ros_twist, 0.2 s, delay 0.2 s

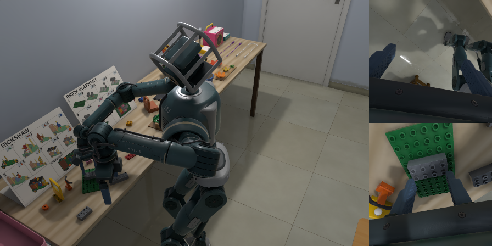R 520 9 54, -7 24 -97, -96 -27 0, 50. L 288 440 400, 0 0 -100, 0 -100 0, 110. Base. Camera 36 1194 1194, 1 -81 -59, -100 0 -2

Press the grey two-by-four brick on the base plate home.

right_twist: {linear: {x: 0.000, y: 0.000, z: -0.022}, angular: {x: 0.00, y: 0.00, z: 0.00}}
right_gripper: {position: 0.044}
left_twist: {linear: {x: 0.000, y: 0.000, z: 0.000}, angular: {x: 0.00, y: 0.00, z: 0.00}}
left_gripper: {position: 0.110}
cmd_vel: {linear: {x: 0.000, y: 0.000}, angular: {z: 0.00}}
